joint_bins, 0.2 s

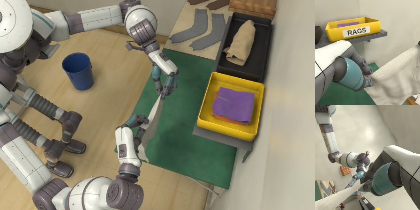R joints 88 24 -9 87 127 -88 -82, 757 -124 1126, 20 89 -41, -58 44 69, 0, tips 19 52 153, 32 63 155, 6 65 154. L joints 113 49 -56 114 67 -67 63, 771 66 1073, 10 -50 -86, -98 12 -18, 0, tips 23 -49 154, 34 -64 155, 7 -58 154. Torso joints 289. Base. Camera 962 -535 1918, -19 53 -83, 95 32 -1

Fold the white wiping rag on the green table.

123 127 131 125 134 128 116 0 128 128 128 128 128 128 128 128 128 137 124 120 130 117 116 135 0 128 128 128 128 128 128 128 128 128 128 128 128 128
